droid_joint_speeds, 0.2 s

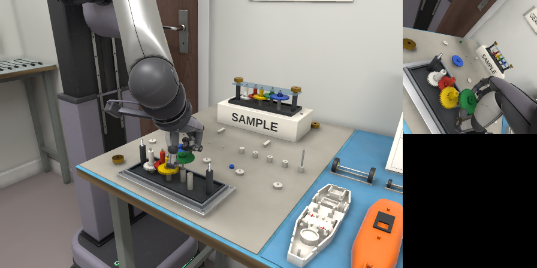R joints 111 17 -13 73 -139 65 31, 476 -246 53, 0 0 -100, -18 98 -1, 24, tips 14 14 91, 14 64 91, 5 38 53, -9 36 47. Torso joints 790. Base. Camera 822 -649 342, -55 73 -40, 80 60 0

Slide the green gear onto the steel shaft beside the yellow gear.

[-0.17, 0.01, 0.04, -0.11, 0.04, -0.04, -0.04, 0.90, 0.000, 0.000, 0.000, 0.000, 0.000, 0.000, 0.000, 0.000, 0.000, 0.000, 0.000, 0.000, 0.000, 0.000, 0.000, 0.00]
